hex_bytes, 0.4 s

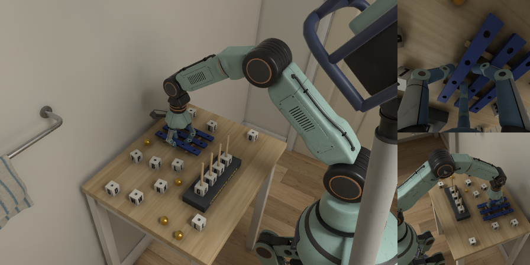R -52 857 932, 0 100 0, 56 0 83, 37, tips 0 -27 146, 22 13 146, -23 13 146. Base. Camera 880, 2 66 75, 100 -3 0

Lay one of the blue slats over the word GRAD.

80080080080080180EE0780080C80980080080081C7ED80A800800800
